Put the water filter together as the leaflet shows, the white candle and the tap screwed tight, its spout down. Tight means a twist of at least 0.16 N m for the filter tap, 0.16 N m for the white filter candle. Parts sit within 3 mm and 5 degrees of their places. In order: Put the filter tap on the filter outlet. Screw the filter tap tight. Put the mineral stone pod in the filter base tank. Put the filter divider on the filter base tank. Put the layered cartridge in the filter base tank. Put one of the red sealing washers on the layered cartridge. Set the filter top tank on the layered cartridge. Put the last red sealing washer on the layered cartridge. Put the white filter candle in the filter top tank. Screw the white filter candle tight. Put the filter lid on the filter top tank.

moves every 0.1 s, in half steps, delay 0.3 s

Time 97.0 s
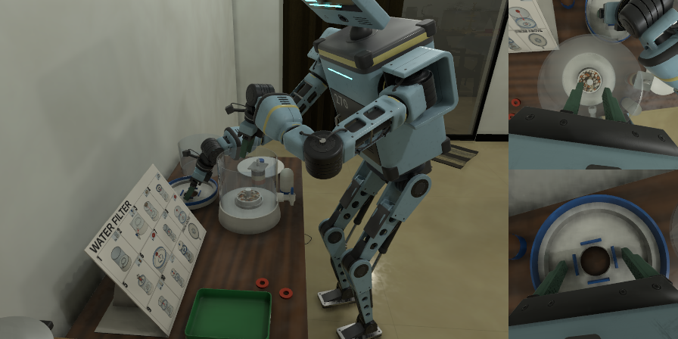C527 R428686561451587505510500599100e521630598 L487627524473596512538499593036e541599455

R500500500500500500490
R500500500500500500490
R500500500500500500490
hold
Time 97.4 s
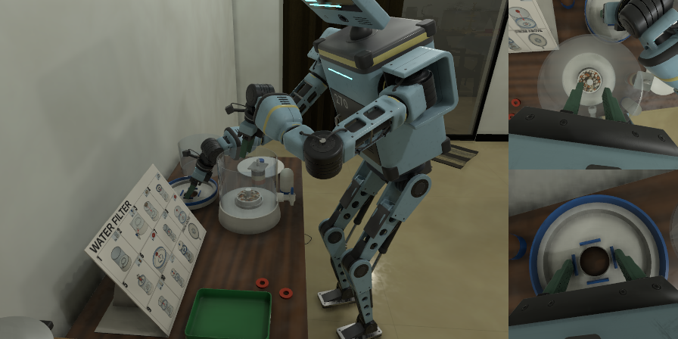C527 R428686561451587505510500599077e521630598 L487627524473596512538499593036e541599455

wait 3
R502470501 L505490472497494501500
R506438502 L512480442497486501503
R513408505 L518476419499480502500
R523398512502498501500e510512519 L521482405499478502500
R529392514502496501500e509510516 L521488394497476501500
R529392514e501504513 L522496392497476501500
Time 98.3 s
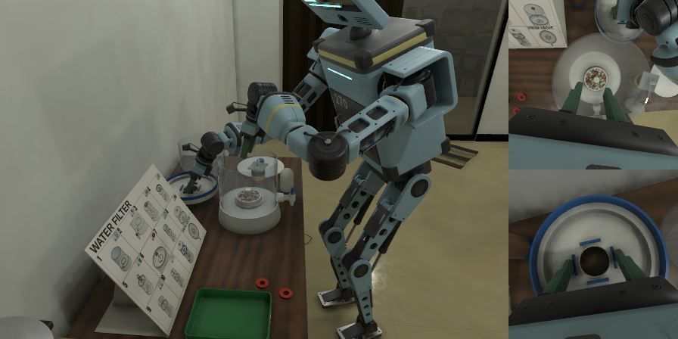C527 R429678561451587505510500599077e521630599 L489624516472596509531500595039e543598451

R530394516500498500500 L522506397499476502500
R530392516 L523516401499476504503
R530390516500498500500 L520528407499476504500
R531392515 L517544414499476504500
